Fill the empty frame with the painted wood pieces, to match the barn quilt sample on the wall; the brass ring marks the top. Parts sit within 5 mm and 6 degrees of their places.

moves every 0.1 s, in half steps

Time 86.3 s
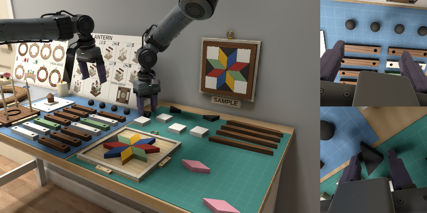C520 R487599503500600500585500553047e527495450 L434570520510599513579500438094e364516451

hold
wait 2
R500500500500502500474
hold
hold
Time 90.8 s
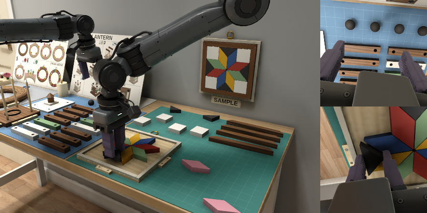C520 R469595418500600500554500584031e546497416 L434571520510599513579500438094e364516451

R500508503
R502504501
R502504501
hold
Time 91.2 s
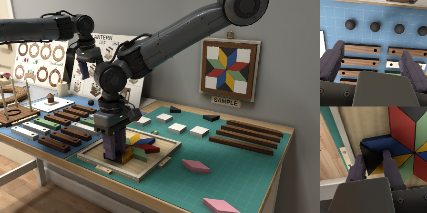C520 R469596418500600500554500584031e545497417 L434570520510599513579500438094e364516451

hold
hold
R502500501500500500510
R502500501500500500508
R500500500
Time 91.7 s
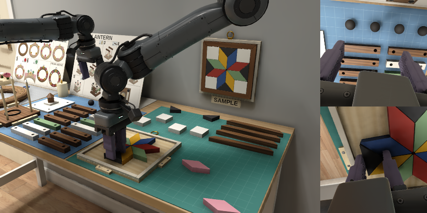C520 R469596418500600500554500584031e545497417 L434570520510599513579500438094e364516450

hold
hold
hold
R500496500
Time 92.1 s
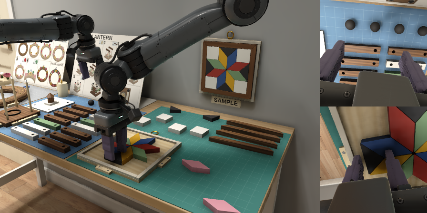C520 R469596418500600500553500584039e545497417 L434570520510599513579500438094e364516450

R500490500
R505482503
R512474511500498500500
R529470528500496500508e524478497
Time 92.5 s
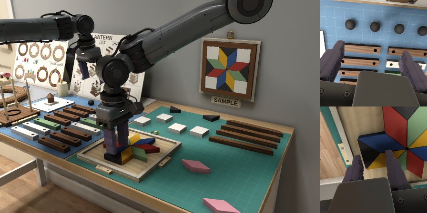C520 R471591420500600500553500585039e547495415 L434571520510599513579500438094e364516450

R551470549500492500500e534464504
R573476567500488500500e539452511
R583482576500486500500e541446515
R586486579500486500500e537446514
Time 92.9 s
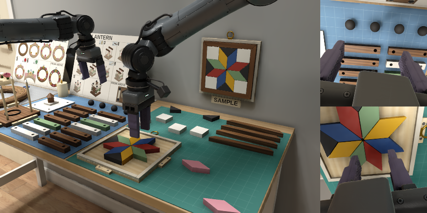C520 R487586435500600500545500590047e556485417 L434570520510599513579500438094e364516450

R588490580500484500500e530450514
R587492581500484500500e526454516
R587494581500486500500e520458517
R587498581500486500500
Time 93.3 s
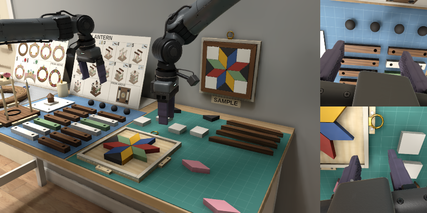C520 R507585453500600500534500594047e562475420 L434570520510599513579500438094e364516450

R588502580500484500500
R588504580500486500500
R587506581500486500500
R587510581500486500500e495484541
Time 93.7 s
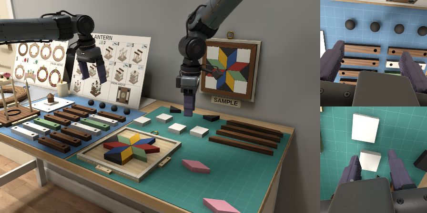C520 R527586471499600500523500597047e563470425 L434571520510599513579500438094e364516451

R587514581501486498500
R582512578501486498500
R576512569500486500500
R559510554500490500500
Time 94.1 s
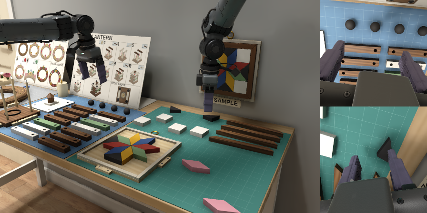C520 R545589488499600500512500599047e560468435 L434570521510599513579500438094e364516451

R534506532501494498500
R515504513
hold
hold
hold
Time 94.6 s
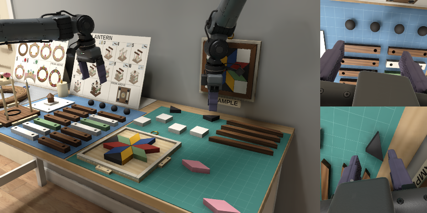C520 R548590491500600500510500599047e558469438 L434570520510599513579500438094e364516451

R500512500
R500524500
R498536499
R500538500
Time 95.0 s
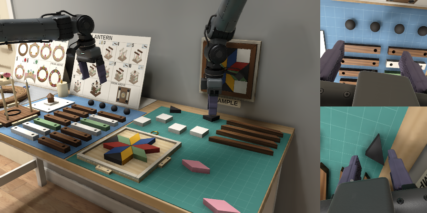C520 R548595490500600500510500599047e556472439 L434571520510599513579500438094e364516450

R500530500
R500518500
R500508500
hold
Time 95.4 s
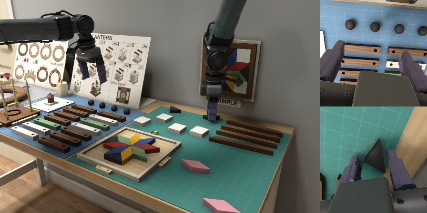C520 R548599491500600500510500599047e554475440 L434570520510599513579500438094e364516451

hold
hold
R500500500500500500474
hold
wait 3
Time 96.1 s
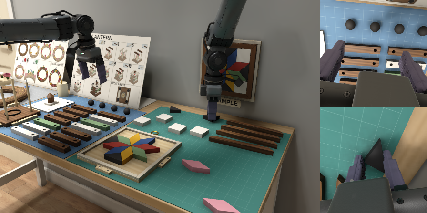C520 R548599490500600500510500599032e554475440 L434570520510599513579500438094e364516450

hold
R500496500500500500490
R500486500500500500490
R500476500e510480500
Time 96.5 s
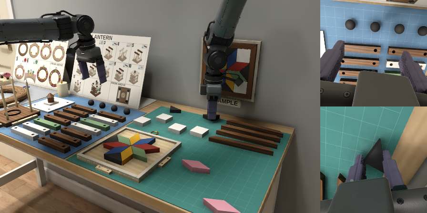C520 R548598490500600500510500599031e555474439 L434570520510599513579500438094e364516450

R498470499
R487466491500502500500
R469466475499508502500
R443470459499512502500
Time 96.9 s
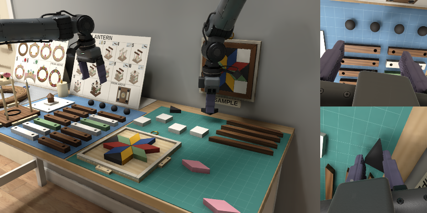C520 R544591488500600500513500599031e559469436 L434571520510599513579500438094e364516450

R418476442500518500500
R405484430500520500500
R403488429500522500500e504510473
R402492431499522502500
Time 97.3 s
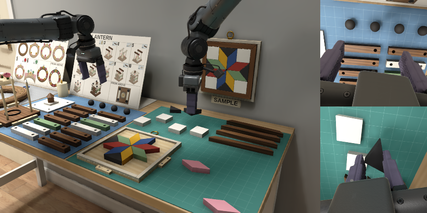C520 R525586473500600500528500596031e562470428 L434571520510599513579500438094e364516450

R401500429499522502500
R400508427498522499500
R402512428500520500500e477542494
R405516433499520502500e473544496
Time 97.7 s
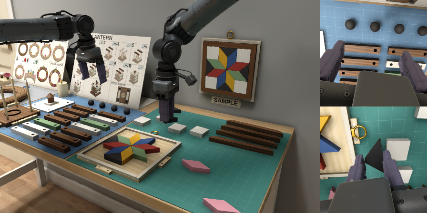C520 R502587458500600500544500590031e558478425 L434571520510599513579500438094e364516450

R415518440499518502500e471546496
R435516454500514500500e473538496
R462510471500508500500e482524497
R482504487500504500500e491510499
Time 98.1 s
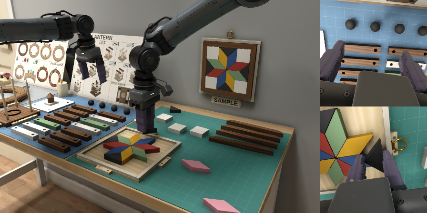C520 R488590447500600500553500585031e553486424 L434571520510599513579500438094e364516451

hold
R500500500
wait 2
R500500500
R500502500
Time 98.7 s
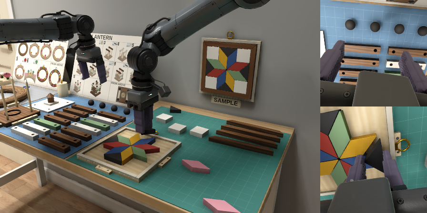C520 R487591447500600500554500584031e553487424 L434571520510599513579500438094e364516451

R500508500
R500514500
R500518500
R501520498
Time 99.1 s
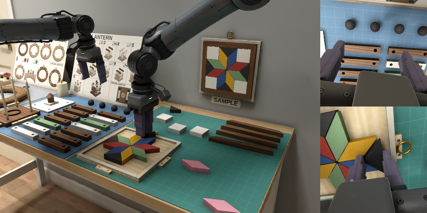C520 R487594447500600500554500584031e552488424 L434570520510599513579500438094e364516451

R498516499
R497510498
R497504498
R498502496500500500510
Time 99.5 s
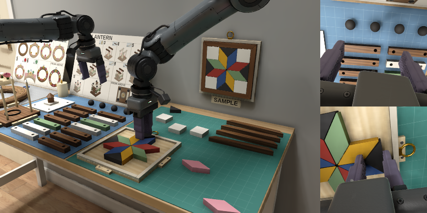C520 R487596446500600500554500584031e551489424 L434570520510599513579500438094e364516451

R500500497500500500508
hold
R500500500
hold
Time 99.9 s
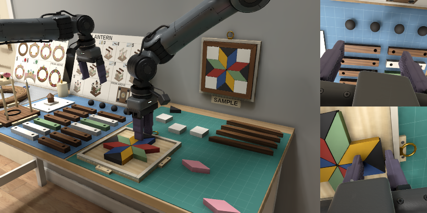C520 R487596446500600500554500584039e551489424 L434570520510599513579500438094e364516451

hold
hold
hold
R500494500
R500486503
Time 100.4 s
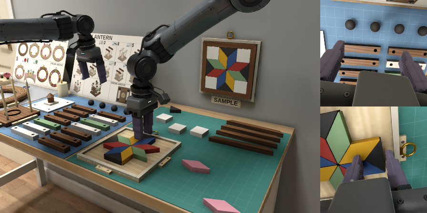C520 R487595446500600500554500584039e551489424 L434571520510599513579500438094e364516450

R505476511500502500500
R510470524500504500508
R522466555500508500500e507480525
R533466585500512500500e504476540
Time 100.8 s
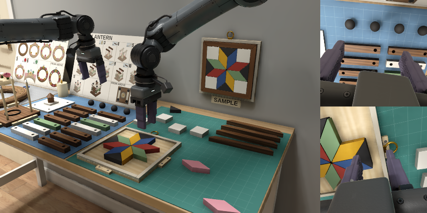C520 R490588455500600500558500582047e553486426 L434571520510599513579500438094e364516450

R541474608500514500500e499476546
R543482616500516500500e491480550
R548490620500516500500e486484551
R548498620500516500500e479488554
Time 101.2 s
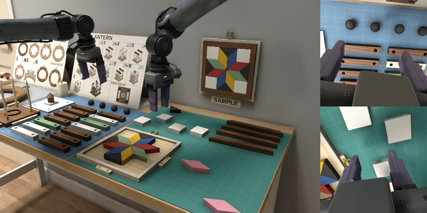C520 R500585481500600500567500574047e551481437 L434570520510599513579500438094e364516451

R546506618500516500500
R544512617500516500500
R541518608500514500500
R536518594501512498500
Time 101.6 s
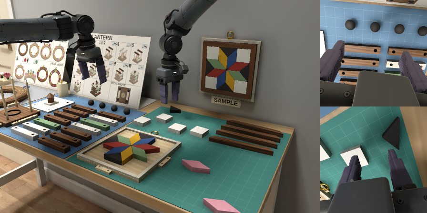C520 R510588506499600499575501566047e543481449 L434570520510599513579500438094e364516451

R525514565501510498500
R513508534
R506504512
hold
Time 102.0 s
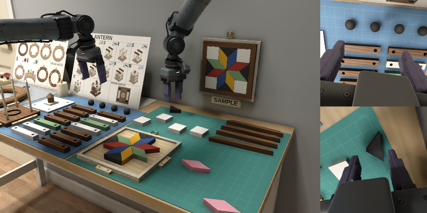C520 R513590513500600500577500563047e537481455 L434570520510599513579500438094e364516451

hold
hold
R500512500
R500524500
R498534499
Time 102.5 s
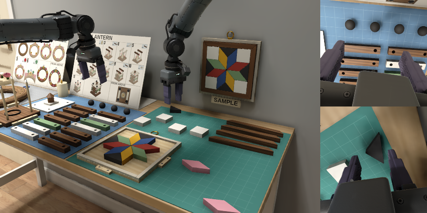C520 R513592513500600500577500564047e535482456 L434571520510599513579500438094e364516451

R500538500
R501532498
R500518500
R502508501
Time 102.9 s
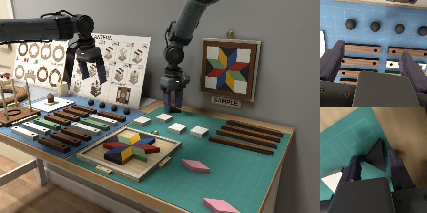C520 R513599512500600500577500563047e531485456 L434571520510599513579500438094e364516451

hold
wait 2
R500500500500500500474
hold
hold
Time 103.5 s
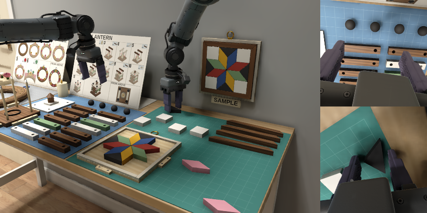C520 R513599513500600500577500563047e531485456 L434570520510599513579500438094e364516450

hold
hold
hold
R500498500500500500490
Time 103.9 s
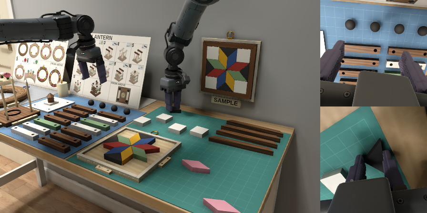C520 R513599513500600500577500563031e531485456 L434570520510599513579500438094e364516450

R500490500500500500490
R500482500
R501474498500502500500e521484498
R499466492500504500500e527480492
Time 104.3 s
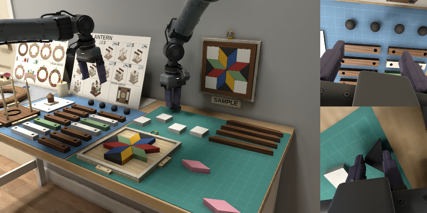C520 R513594512500600500578500563031e534483456 L434571520510599513579500438094e364516450

R494466471500512500500
R488470445500522500500
R482478411500534500500
R477482388499544502500
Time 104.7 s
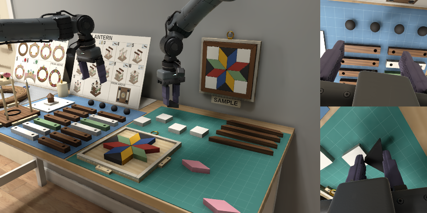C520 R509588497500600501589499545031e544483446 L434570521510599513579500438094e364516450

R474486378499548502500e545512412
R472488377500550500500e536510415
R472494377500550500500e528512412
R471498374499548502500e521512412
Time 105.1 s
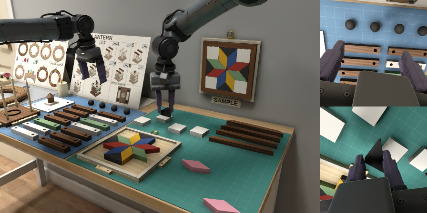C520 R503586469500600501600500508031e553485425 L434570520510599513579500438094e364516450

R472502377499548502500e516510411
R472508377500550500500e510508409
R472514377500550500500e507504407
R474516378499548502500e504496407
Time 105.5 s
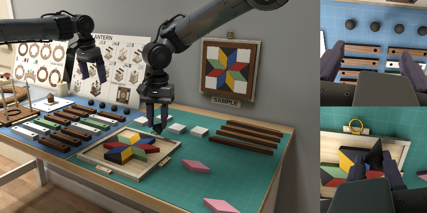C520 R497588442500600500595500470031e556487405 L434570520510599513579500438094e364516450

R475516387499544502500e503490414
R479514402500538500500e502488425
R486510434500526500500e500490451
R493506465500514500500
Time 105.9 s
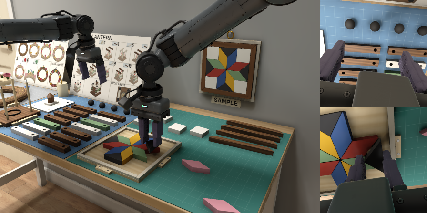C520 R493590423500600500585500447031e556485389 L434571520510599513579500438094e364516450

R497502490
R498500496
hold
hold
R500508500
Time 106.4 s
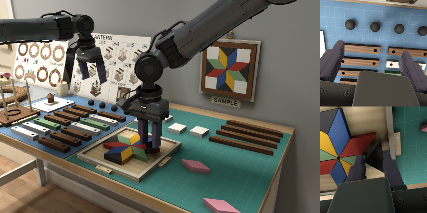C520 R493591422500600500584500446031e556485388 L434571520510599513579500438094e364516450

R500516500
R499520502502500501500
R499520502
R499514502
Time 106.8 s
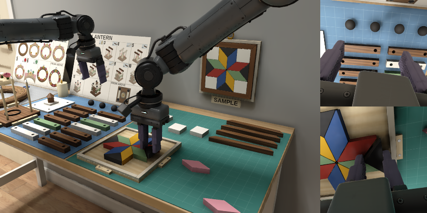C520 R493595423500600500584500446031e555486389 L434571520510599513579500438094e364516451

R496508502
R496504502
R497502500500500500510
R497502500500500500508
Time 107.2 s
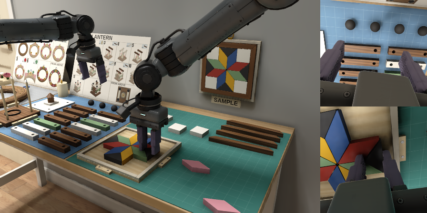C520 R492596423500600500584500446031e554487389 L434570520510599513579500438094e364516451

hold
R500500500
hold
hold
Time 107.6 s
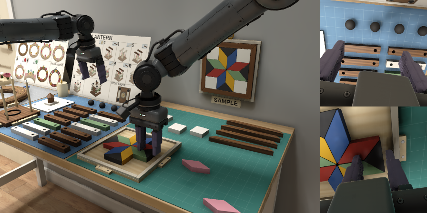C520 R492596423500600500584500446039e554487389 L434570520510599513579500438094e364516450

hold
hold
R500494500
R502486501
R509476509
